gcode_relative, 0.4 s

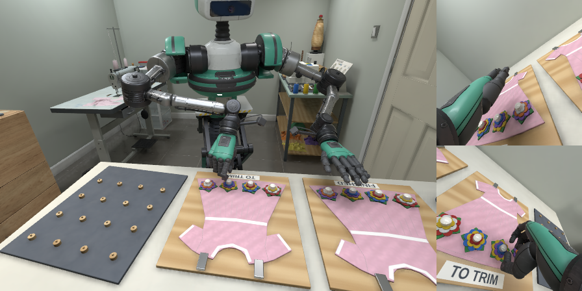R 499 -59 849, 2 -1 -100, 89 -45 2, 12, tips 17 28 106, 18 65 108, 6 44 74, -10 40 66, -21 39 60. L 598 245 852, 48 -9 -87, -86 12 -49, 30, tips 55 -104 74, 27 -143 97, 4 -154 102, -18 -145 97, -39 -121 88. Base. Camera 1083 -152 1264, -89 10 -45, 13 99 -3

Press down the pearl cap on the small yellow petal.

T1 G91 G1 X0.3 Y0.9 Z-0.9 A0.0 B0.0 C0.0 S11.9
T2 G91 G1 X0.0 Y0.0 Z0.0 A0.0 B0.0 C0.0 S29.6
